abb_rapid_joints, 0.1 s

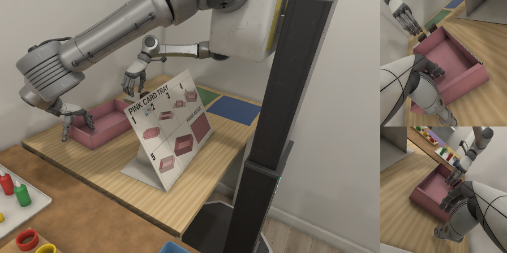R joints 28 24 -33 74 -108 65 112, 555 -45 103, 4 8 -100, 5 100 8, 42, tips 14 22 134, 25 80 136, 7 80 135, -11 80 131. L joints 38 48 -60 77 102 -54 -78, 572 277 37, 0 0 -100, 5 100 0, 103, tips 9 8 134, 25 -111 135, 6 -112 136, -11 -111 132. Torso joints 941. Base. Camera -196 785 630, 40 -74 -54, -86 -51 7
T_ROB_R: MoveAbsJ [27.8,24.0,-32.9,74.4,-108.1,64.8,111.7], vmax, fine, tool0;
T_ROB_R: g_MoveTo 41.6;
T_ROB_R: Set_thumb [13.9,22.1,133.8];
T_ROB_R: Set_index [24.9,79.8,135.7];
T_ROB_R: Set_middle [6.8,80.0,135.2];
T_ROB_R: Set_ring [-11.3,80.3,131.4];
T_ROB_L: MoveAbsJ [38.0,48.2,-60.1,77.1,102.3,-54.0,-78.1], vmax, fine, tool0;
T_ROB_L: g_MoveTo 103.1;
T_ROB_L: Set_thumb [9.0,8.1,133.7];
T_ROB_L: Set_index [25.1,-110.7,135.4];
T_ROB_L: Set_middle [6.1,-111.8,135.7];
T_ROB_L: Set_ring [-11.3,-111.1,131.7];
Set_torso [940.7];
Set_base [0.0,0.0,0.0];

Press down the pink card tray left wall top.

T_ROB_R: MoveAbsJ [28.5,26.2,-31.9,73.0,-106.1,67.4,110.5], vmax, fine, tool0;
T_ROB_R: g_MoveTo 46.4;
T_ROB_R: Set_thumb [13.5,19.9,133.8];
T_ROB_R: Set_index [24.9,82.0,135.7];
T_ROB_R: Set_middle [6.8,82.1,135.2];
T_ROB_R: Set_ring [-11.3,82.4,131.4];
T_ROB_L: MoveAbsJ [39.2,52.0,-60.8,81.7,103.5,-54.1,-75.6], vmax, fine, tool0;
T_ROB_L: g_MoveTo 96.8;
T_ROB_L: Set_thumb [9.0,3.7,134.6];
T_ROB_L: Set_index [25.1,-108.1,135.9];
T_ROB_L: Set_middle [6.1,-109.3,135.2];
T_ROB_L: Set_ring [-11.3,-107.3,131.7];
Set_base [0.0,0.1,0.0];
